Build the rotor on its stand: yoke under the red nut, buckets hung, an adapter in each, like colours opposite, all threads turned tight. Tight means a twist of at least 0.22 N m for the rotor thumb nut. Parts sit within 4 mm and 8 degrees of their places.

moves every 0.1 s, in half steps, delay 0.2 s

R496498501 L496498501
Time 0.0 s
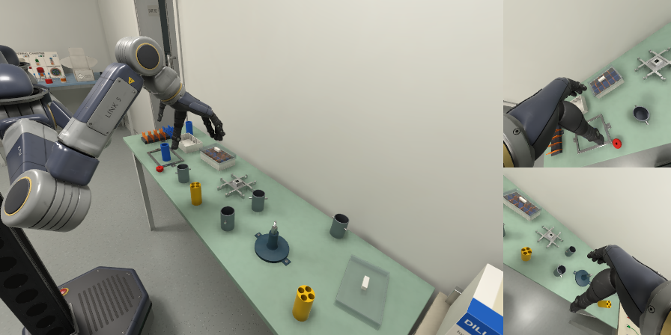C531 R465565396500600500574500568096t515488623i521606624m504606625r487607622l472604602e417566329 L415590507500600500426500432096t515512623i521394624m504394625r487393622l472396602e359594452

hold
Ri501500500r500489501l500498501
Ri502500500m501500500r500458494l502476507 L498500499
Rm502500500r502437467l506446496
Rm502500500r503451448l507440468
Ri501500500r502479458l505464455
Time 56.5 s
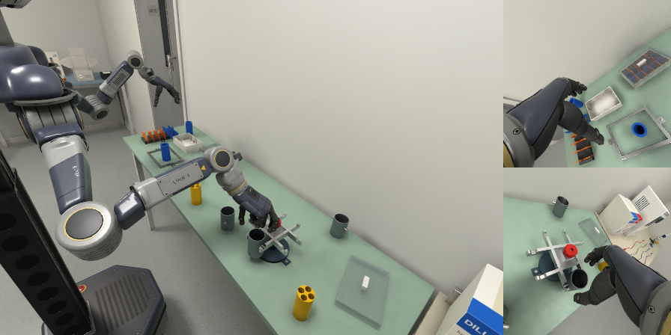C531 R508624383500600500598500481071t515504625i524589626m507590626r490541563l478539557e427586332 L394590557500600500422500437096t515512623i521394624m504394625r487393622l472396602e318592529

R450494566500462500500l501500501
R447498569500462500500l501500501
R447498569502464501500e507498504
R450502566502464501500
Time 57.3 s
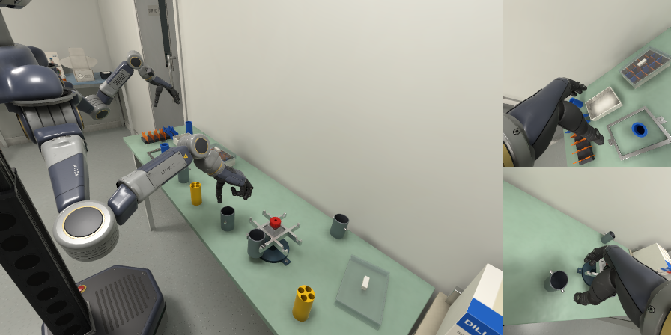C531 R488623410501600500593500538070t515504625i524589626m507590626r490541566l479539559e427585331 L394590557500600500422500437096t515512623i521394624m504394625r487393622l472396602e318592529

R488554511502468501500e487510496
R495548503502476501500e489506496
R498532499501486498500e494504500
R498516499500494500500
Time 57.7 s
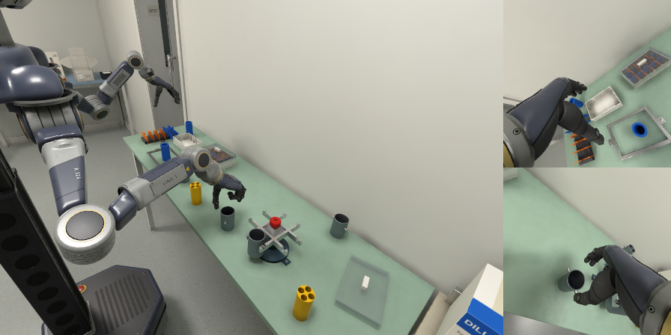C531 R485633415500600499580501560070t515504625i524589626m507590626r490541566l479539559e425587331 L394590557500600500422500437096t515512623i521394624m504394625r487393622l472396602e318592529

R499504497500498500500
hold
hold
R498514499
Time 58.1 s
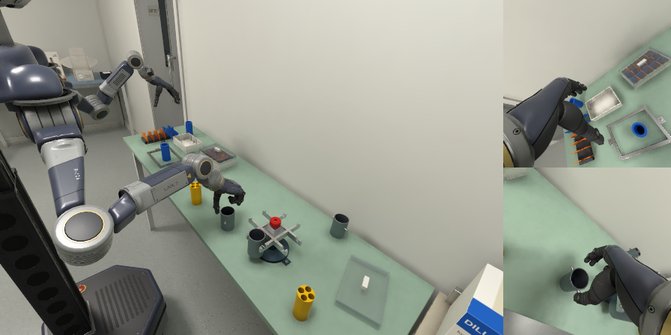C531 R485637415500600499577500564070t515504625i524589626m507590626r490541566l479539559e424588331 L394590557500600500422500437096t515512623i521394624m504394625r487393622l472396602e318592529

R498528499502500501500
R498530499
R498522499
R496512499
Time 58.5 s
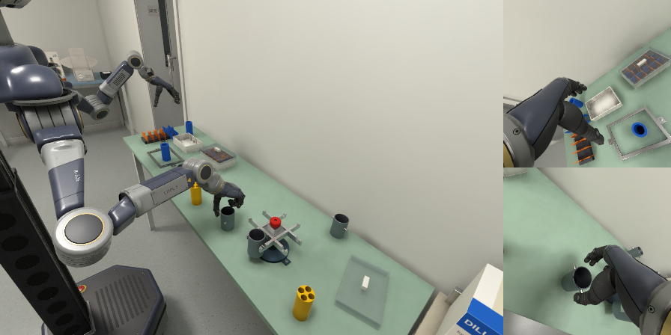C531 R485641415500600500577500564070t515504625i524589626m507590626r490541566l479539559e423589331 L394590557500600500422500437096t515512623i521394624m504394625r487393622l472396602e318592529

hold
R498498499
hold
hold
hold
